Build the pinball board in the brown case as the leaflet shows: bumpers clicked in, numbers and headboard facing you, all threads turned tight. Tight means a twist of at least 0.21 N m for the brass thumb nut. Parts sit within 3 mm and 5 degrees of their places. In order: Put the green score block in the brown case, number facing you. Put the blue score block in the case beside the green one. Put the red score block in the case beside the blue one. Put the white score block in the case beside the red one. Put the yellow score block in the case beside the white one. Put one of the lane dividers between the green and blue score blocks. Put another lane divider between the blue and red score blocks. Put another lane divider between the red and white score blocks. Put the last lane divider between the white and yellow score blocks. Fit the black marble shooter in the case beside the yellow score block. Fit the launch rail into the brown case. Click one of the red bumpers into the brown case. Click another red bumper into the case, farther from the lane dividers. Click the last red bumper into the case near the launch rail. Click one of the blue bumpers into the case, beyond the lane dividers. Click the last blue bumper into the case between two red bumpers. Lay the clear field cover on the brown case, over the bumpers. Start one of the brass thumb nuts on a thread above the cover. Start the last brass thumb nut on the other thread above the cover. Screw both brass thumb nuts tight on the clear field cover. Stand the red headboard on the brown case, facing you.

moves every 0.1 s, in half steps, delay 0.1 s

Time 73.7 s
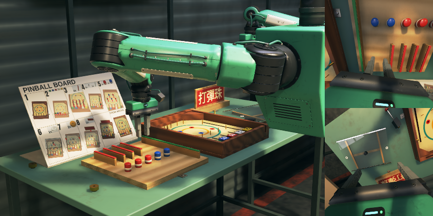C513 R602569758501600500414501449110e684537723 L478616632501600500423500436025e466528546

L451510480501480503500
R501498498 L476504489501490503500
L493500496
L499498497500500500500
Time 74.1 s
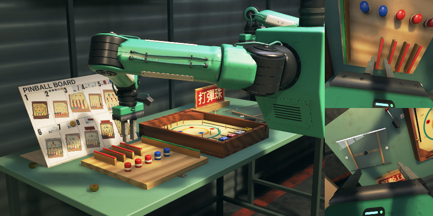C513 R602569758501600500414501449110e684538723 L469618629500600500432500426025e466529541

hold
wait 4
L501506498
L501514498
L502526497
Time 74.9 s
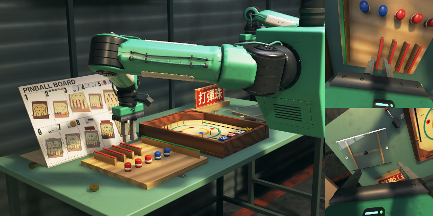C513 R602569758501600500414501449110e684538723 L469619629500600500432500427025e466530541

L499532497
L501526498
L501516498
hold
